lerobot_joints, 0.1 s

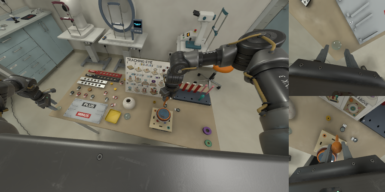R joints 94 15 -113 104 -68 -2 144, 475 -120 1020, 0 0 -100, 55 -83 0, 30. L joints 72 61 -125 41 -46 29 28, 415 734 900, 0 0 -100, -84 -55 0, 50. Torso joints 898. Base. Camera 120 5 1581, 54 4 -84, 7 -100 0
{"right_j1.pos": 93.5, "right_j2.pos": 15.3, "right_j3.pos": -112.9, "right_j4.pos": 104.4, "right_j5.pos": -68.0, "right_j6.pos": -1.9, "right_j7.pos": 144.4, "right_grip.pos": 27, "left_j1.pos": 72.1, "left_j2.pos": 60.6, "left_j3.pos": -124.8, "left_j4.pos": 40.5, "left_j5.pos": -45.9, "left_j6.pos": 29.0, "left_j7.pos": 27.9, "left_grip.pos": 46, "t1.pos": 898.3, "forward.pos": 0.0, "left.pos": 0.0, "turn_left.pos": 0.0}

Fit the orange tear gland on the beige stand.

{"right_j1.pos": 91.8, "right_j2.pos": 8.6, "right_j3.pos": -112.1, "right_j4.pos": 104.7, "right_j5.pos": -68.4, "right_j6.pos": -3.3, "right_j7.pos": 151.4, "right_grip.pos": 18, "left_j1.pos": 72.3, "left_j2.pos": 60.8, "left_j3.pos": -124.8, "left_j4.pos": 40.8, "left_j5.pos": -46.1, "left_j6.pos": 28.7, "left_j7.pos": 27.9, "left_grip.pos": 46, "t1.pos": 897.7, "forward.pos": 0.0, "left.pos": 0.0, "turn_left.pos": 0.0}
